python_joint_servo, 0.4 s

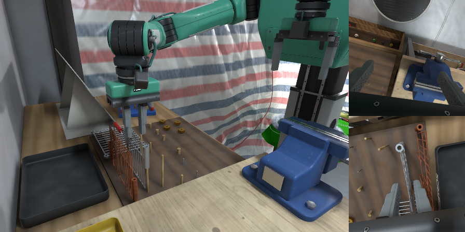R joints 72 16 -76 69 -110 91 -34, 698 -68 145, 0 1 -100, 100 -10 0, 24. L joints 86 34 -81 142 -87 97 -72, 323 101 282, 0 0 -100, 0 100 0, 110. Torso joints 748. Base. Camera 911 373 387, -55 -74 -39, -81 59 2
right.servo_j([1.253, 0.282, -1.320, 1.205, -1.913, 1.595, -0.593])
right.gripper.move(0.024)
left.servo_j([1.500, 0.590, -1.411, 2.477, -1.514, 1.693, -1.257])
left.gripper.move(0.110)
torso.move(0.748)
base.move(0.000, 0.000, 0.000)

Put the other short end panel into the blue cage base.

right.servo_j([1.213, 0.269, -1.344, 1.162, -1.935, 1.544, -0.607])
